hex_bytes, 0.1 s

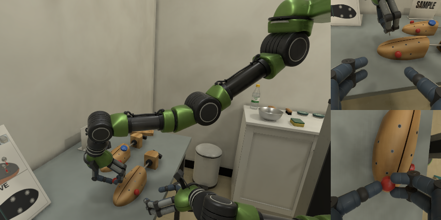R -154 483 613, 42 90 13, 90 -40 -14, 10, tips 0 -13 129, 12 15 130, -12 13 129. L -5 460 523, -79 42 45, 50 1 87, 59, tips 0 39 145, 12 -37 146, -12 -37 146. Base. Camera 543, 2 32 95, 100 -5 0

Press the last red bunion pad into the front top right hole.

806801801800800800FFF8008008008008008008008008007FE804805800800800883800800800800800800800800800800800800
